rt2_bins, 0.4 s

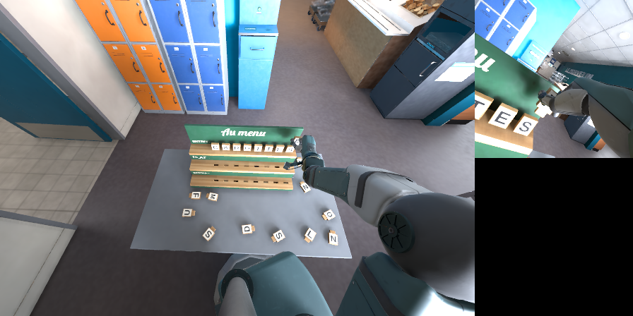R 377 550 250, 22 52 -83, 53 65 55, 0, tips 54 61 110, 21 42 64, 5 52 119. Base. Head 70 58. Camera -36 238 828, 18 50 -84, 94 -34 0

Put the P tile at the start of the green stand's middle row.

0 128 128 128 128 128 128 255 128 128 128 128 128 128 128 128 128 106 128 128 128 128
